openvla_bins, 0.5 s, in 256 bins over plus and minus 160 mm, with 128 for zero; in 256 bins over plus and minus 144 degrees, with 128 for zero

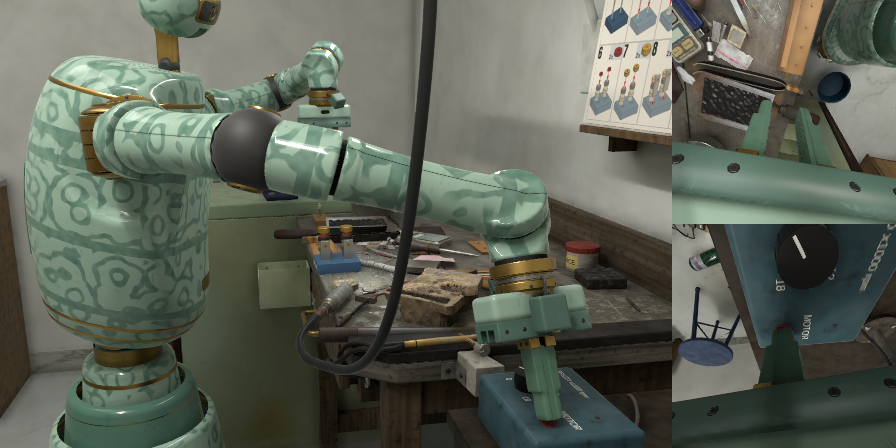R 219 190 687, 14 98 -17, 95 -8 31, 0. L -25 -140 1460, 1 97 22, -99 5 -14, 26. Base. Camera 376, -2 -98 -22

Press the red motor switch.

128 127 128 128 128 128 0 128 128 128 128 128 128 62 128 128 128
